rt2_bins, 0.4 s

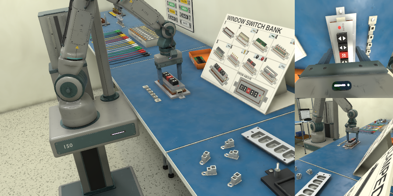R 41 413 43, 0 1 -100, 6 -100 -1, 76. Base. Camera 1250 28 601, -87 20 -45, 28 95 -12

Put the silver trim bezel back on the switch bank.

0 128 128 150 128 128 128 79 128 128 128
